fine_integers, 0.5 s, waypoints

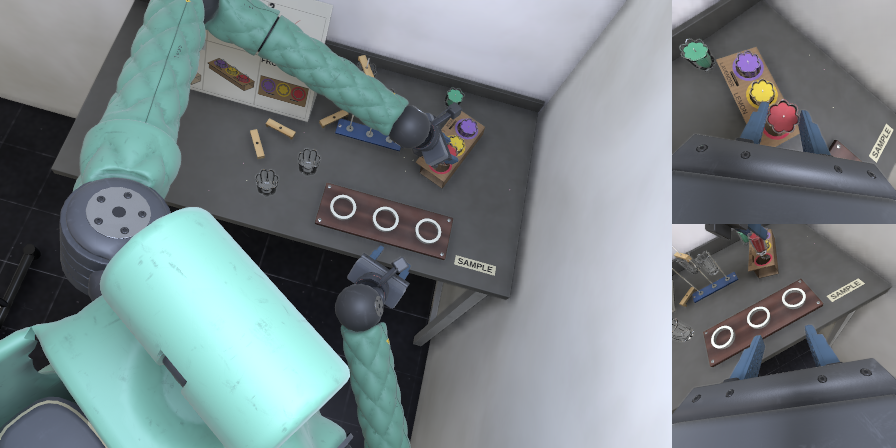R 514 47 122, 76 21 -62, 27 -96 0, 58. L 811 167 104, 60 -28 -75, -42 -91 0, 42. Base. Camera 61 -101 1349, 31 22 -93, 76 -65 10
51365,4673,12171,-26965,-3690,-13124,5768,81121,16669,10403,27413,-5948,10295,4248,0,0,0

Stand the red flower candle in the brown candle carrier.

51387,4632,12159,-26965,-3686,-13110,5769,81096,16720,9744,27417,-5932,10314,3985,0,-4,-2
